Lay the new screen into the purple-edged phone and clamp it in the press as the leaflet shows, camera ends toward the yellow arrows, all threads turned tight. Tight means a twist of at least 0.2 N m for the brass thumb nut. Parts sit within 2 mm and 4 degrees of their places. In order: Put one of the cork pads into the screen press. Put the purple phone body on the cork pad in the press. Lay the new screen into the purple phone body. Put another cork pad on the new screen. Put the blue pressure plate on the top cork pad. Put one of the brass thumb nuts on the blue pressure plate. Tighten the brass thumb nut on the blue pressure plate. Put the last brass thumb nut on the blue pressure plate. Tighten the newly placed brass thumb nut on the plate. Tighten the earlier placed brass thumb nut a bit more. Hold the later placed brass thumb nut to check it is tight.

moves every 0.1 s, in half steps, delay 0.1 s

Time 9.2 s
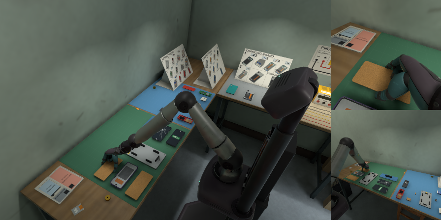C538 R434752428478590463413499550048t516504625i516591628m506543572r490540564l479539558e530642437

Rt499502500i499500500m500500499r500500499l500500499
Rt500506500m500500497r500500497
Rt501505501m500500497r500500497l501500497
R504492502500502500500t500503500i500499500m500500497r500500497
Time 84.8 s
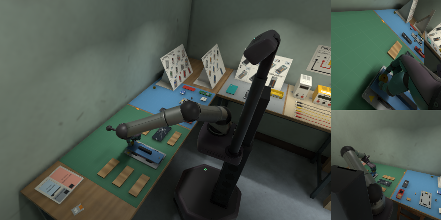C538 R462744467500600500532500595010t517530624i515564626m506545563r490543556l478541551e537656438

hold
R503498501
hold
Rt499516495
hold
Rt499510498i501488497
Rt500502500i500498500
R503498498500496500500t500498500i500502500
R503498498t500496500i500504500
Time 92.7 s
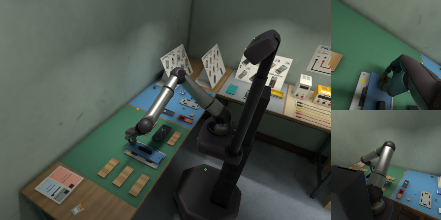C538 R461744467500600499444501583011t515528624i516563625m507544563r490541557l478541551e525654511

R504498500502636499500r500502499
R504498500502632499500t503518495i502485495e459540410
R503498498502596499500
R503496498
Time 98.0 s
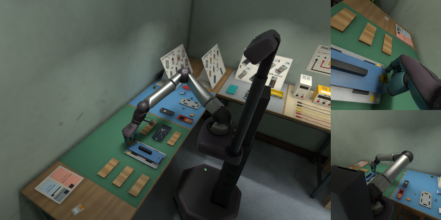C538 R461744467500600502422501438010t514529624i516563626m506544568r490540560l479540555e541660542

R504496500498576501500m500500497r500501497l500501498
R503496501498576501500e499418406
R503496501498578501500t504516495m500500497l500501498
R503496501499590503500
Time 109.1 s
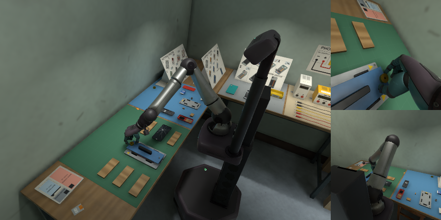C538 R462744466501600502403501477020t515523624i515572625m506544574r490540566l479539559e542641523

R499498503497428502500
R499496503497428502500e495618614
R501496502498424501500
R501496502498418501500
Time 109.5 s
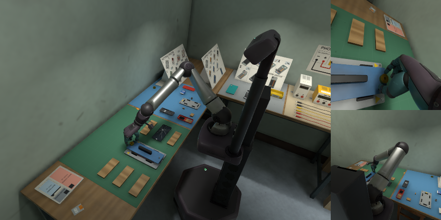C538 R462744466500600501420501440020t515523624i515572625m506544574r490540566l479539559e541658541

R501496502498408501500e477664569
R501498502498398501500
R503498501499384498500
R503500501499374498500e431614461
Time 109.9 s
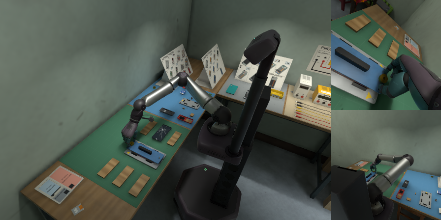C538 R461744467500600501456501410020t515523624i515572625m506544574r490540566l479539559e538677549

R503500498499366498500
R503500498499362498500
R503498498500360500500e412534384
R503498498500368500500
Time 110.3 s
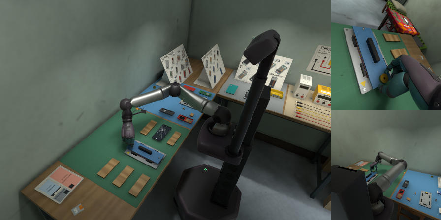C538 R461744467499600501538501408020t515523624i515572625m506544574r490540566l479539559e523694536

R502498499499404498500
R502496499501446497500
R503496501
hold
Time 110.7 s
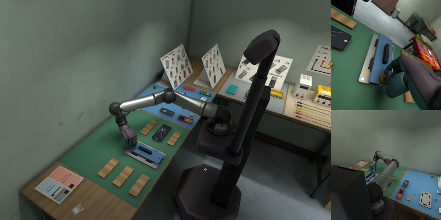C538 R461744467500600499573499431020t515523624i515572625m506544574r490540566l479539559e516695525

hold
hold
R501498502501502502500t500505500i500495500
hold
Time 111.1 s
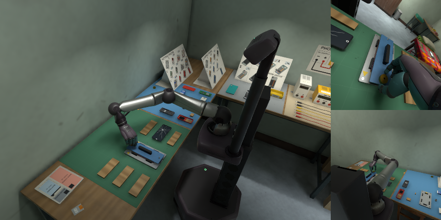C538 R461744466500600500573500432018t515524624i515571625m506544574r490540566l479539559e516694524

R501500502501504502500i500495500
R501500502501510502500t500504500i500495500
R503500501501544502500t500504500i501495500
R503500501501582502500t500499500i500498500e546502580
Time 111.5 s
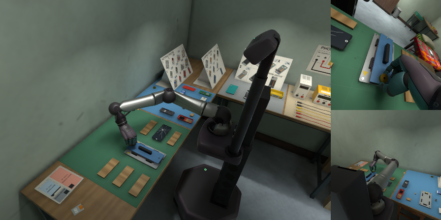C538 R461744466499600501568501426011t515528625i515566626m506544574r490540566l479539559e517694526

R504498502498614501500t500506498i501493498m500500499r500500499
R501498502498628501500t502512497i502487496m500500497r500500497l501501498
R501496502497632502500t502517495i502482494e585460599
R503496501497632502500m500500497r500500497l501500497
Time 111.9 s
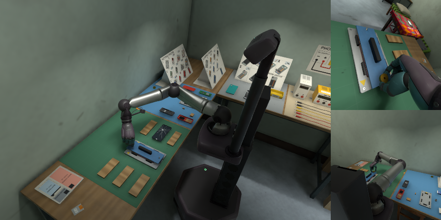C538 R461745467500600503507503400010t515530624i516565625m506544572r490540564l479539558e528691543

R503496501496626505500i502482494m500500497r500500497l500500498e572414553
R503496501496618505500t501516495m500500497l500500498
R503496501496606505500m500500497r500500497l500500498
R503496501498596504500m500500497l500501498e533348453
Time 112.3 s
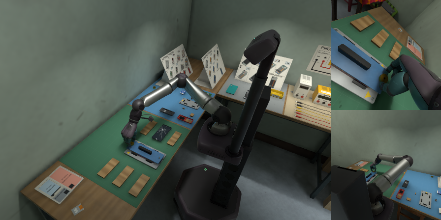C538 R461745467500600502442501418010t515529624i515564625m507544569r490540561l479539555e539674548

R503496501497584502500m500500497r500501497l500501498
R503496501498576501500
R503496501498570501500m500500497r500501498l500501498
R503496501498564501500e506396390
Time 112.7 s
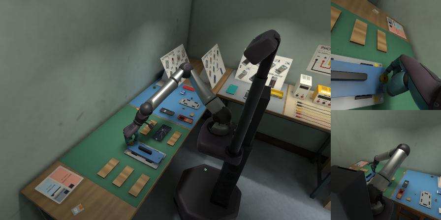C538 R461745467500600501412501452010t515529624i515564625m507544565r490541558l478541553e542650534

R503496501499562503500
R503496501499564503500t502517495m500501498r500501499l500501499e498444413
R501496502499572503500
R501496502499582503500
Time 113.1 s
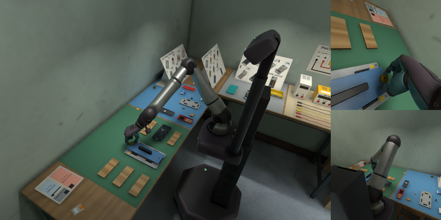C538 R461745467500600501401500486010t515530624i515564625m507545562r490542557l478542551e542639519

R501496502499598503500r499501499
R500496500499612503500
R500496500499620503500e454516420
R502496499501618502500
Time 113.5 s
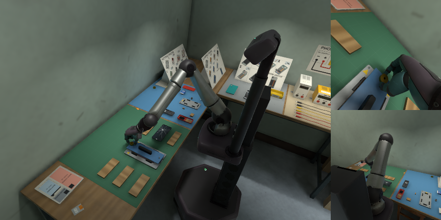C538 R461745467499600500410499544011t515529624i515563625m507545562r490543556l478542551e537638506

R503496501501614502500
R503496501500606500500e450540441
R503496501500576500500
hold
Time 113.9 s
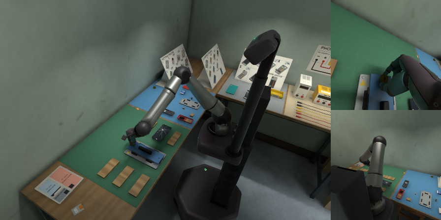C538 R461745467499600501450499587011t514529624i515563625m507545562r490543556l478542551e529643496

R503496501
hold
R502496499500502500500t504518495i502484495
hold
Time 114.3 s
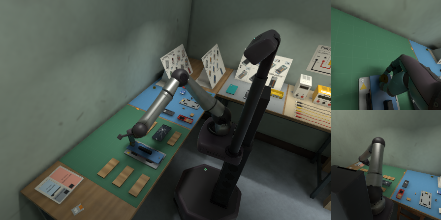C538 R461745467499600501456499590011t514529624i515564625m507545562r490543556l478542551e528644495

hold
Rt502509498i501491498
R501496502500498500500t500499500i500499500
R501496502500496500500t500497500i500502500
R501498502500490500500t500496500i500503500
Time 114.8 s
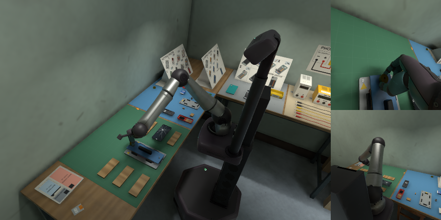C538 R461744467499600501456499590013t514528624i515565626m507545562r490543556l478542551e528644495

R503498501500460500500t500495500i500506500m500500502r500499502l500499501
R503500501500426500500m500498507r501497503l501498505e533474541
R505498501500400500500m500499508r500498506l500499503
R505498501500386500500t501500500m500499507r500499504l501499505
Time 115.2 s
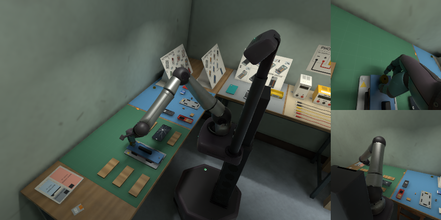C538 R461744467499600501435499576020t514523624i515571626m507544567r490540558l478540554e533641500

R504498500500376500500m500500502r500500503l501499504e552476581
R504498500502372499500i500499499m500500502r500500502
R505498501500380500500m499500502r500500502l500499502
R505498501500392500500r500500502e526518589
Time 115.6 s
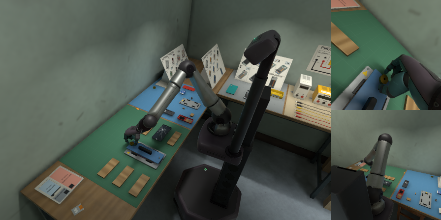C538 R461744467500600501401500517019t515523624i515571625m507543571r490540563l479539558e540637513

R503498501498408501500m500500502r500500502l500500501
R501498502498420501500r500500502
R500496500498428501500
R501496502498430501500e495608619
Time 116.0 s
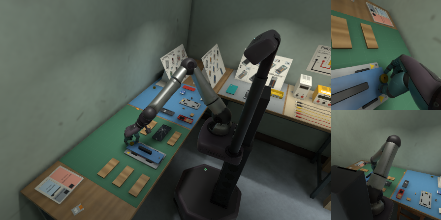C538 R462745467500600502405501470019t515523624i515571625m506543573r490540565l478539559e542642524

R501496502498426501500
R502496503498420501500
R501496502498412501500
R501498502499402498500e467664551
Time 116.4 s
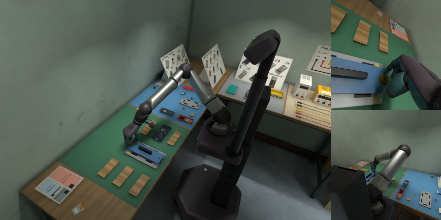C538 R461744467500600502429501430019t515523624i515571625m507543574r490540566l478539559e540667546

R501498502499388498500
R503500501499376498500
R504500500499366498500e422600441
R503500498500360500500
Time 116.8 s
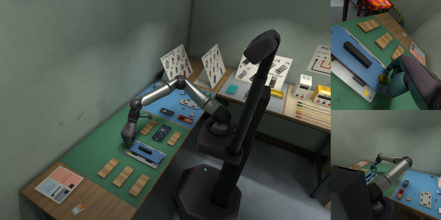C538 R461744467500600502484501401019t515523624i515571625m507543574r490540566l478539559e531689546

R503500498499358498500
R503498498501364497500e416518375
R503496498501402497500
R503496498502446499500
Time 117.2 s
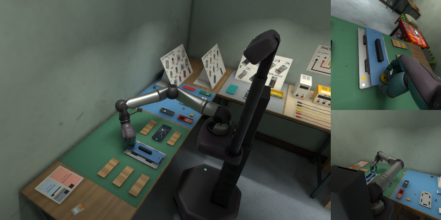C538 R461745467499600500558501418019t515523624i515571625m507543574r490540566l478539559e518694529

hold
hold
hold
hold
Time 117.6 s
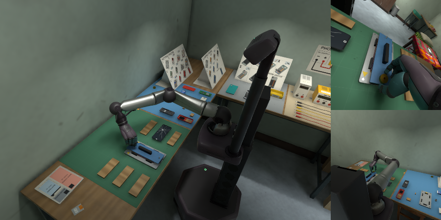C538 R461744467499600500569501428019t515523624i515571625m507543574r490540566l478539559e517694526

Rt500505500i500496500
R503498501500502500500
Rt500505500
R503498501499510498500t500504500i500496500
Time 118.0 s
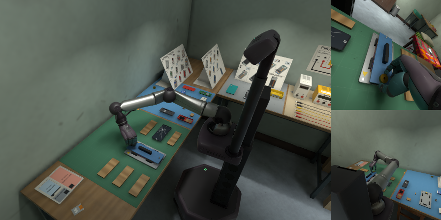C538 R461744467499600501569501428014t515527624i515568625m507543574r490540566l478539559e517694526

R502500499500548500500t500499500
R503500501500590500500t500499500i500496500e551500584
R504498502499624503500t500505499
R502496503498638501500t501512497i501491497m500500498r500501498l501500498e588472611
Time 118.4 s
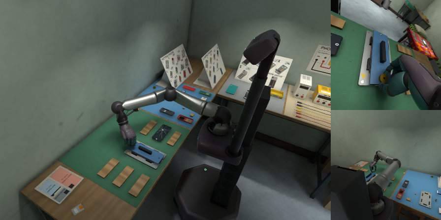C538 R461745466500600502544502410013t515527625i515565625m507543574r490540566l478539559e523693536

R501496502497642502500t502518495i503485495m500500497r500500497
R502496499497638502500i503483494m500500497r500500497l501500497e582412566
R503496501498630504500m500500497r500500497
R504496500498618504500t501516495m500500497r500500497l501500498e553354492
